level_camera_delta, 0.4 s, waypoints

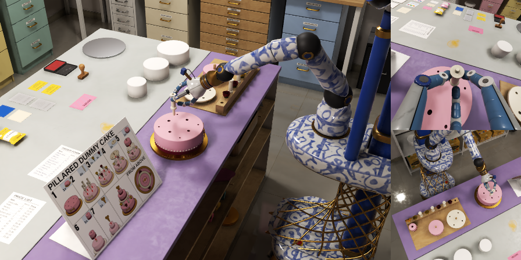R -77 1044 1595, -77 60 19, 44 30 85, 26, tips 0 -16 147, 14 11 149, -25 15 146. Base. Camera 1245, 0 60 80, 100 0 0

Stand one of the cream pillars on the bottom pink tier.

R494507494501501501485t500504498i495494497m500500500 B500500500
